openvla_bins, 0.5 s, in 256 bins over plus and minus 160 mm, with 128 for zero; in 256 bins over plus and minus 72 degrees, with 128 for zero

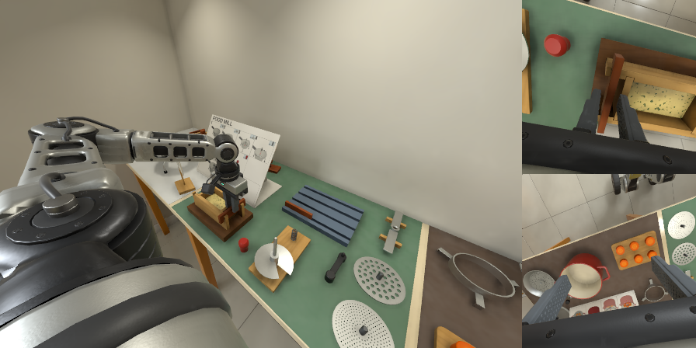R 395 152 -97, 0 83 56, -67 -42 61, 110. L -96 105 572, -1 82 57, -76 -38 53, 23. Base. Head 48 34. Camera 504, 0 -83 -56

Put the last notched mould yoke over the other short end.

128 128 128 128 128 128 255 132 118 122 128 131 130 69 128 128 128 128 128
